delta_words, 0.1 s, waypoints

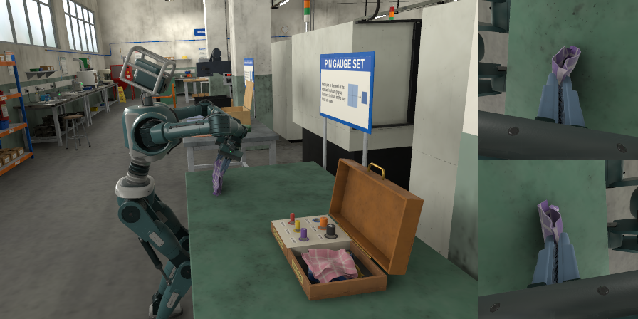R -103 515 1734, -43 90 -6, -89 -43 -15, 3. L -134 515 1950, -42 90 -6, 89 43 14, 3. Base. Camera 634, -1 26 97, 100 5 0

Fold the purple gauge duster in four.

R right 22 down 13 away 4 tipnear 1 tipleft 2 open 3 L right 22 down 13 away 4 tipleft 2 open 2 B500500500
